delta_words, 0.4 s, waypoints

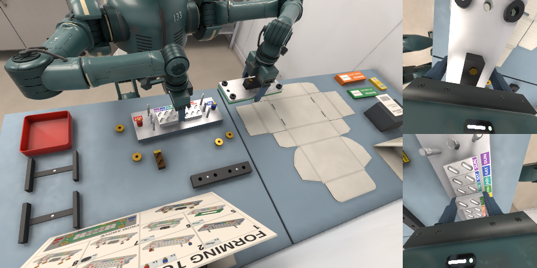R 6 530 436, 10 99 5, -36 -1 93, 57. L 257 481 531, 1 100 0, 39 0 -92, 88. Base. Camera 1440, 13 83 54, 99 -16 0

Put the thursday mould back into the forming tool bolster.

R left 4 down 3 near 1 close 15 L up 3 close 14 B500500500
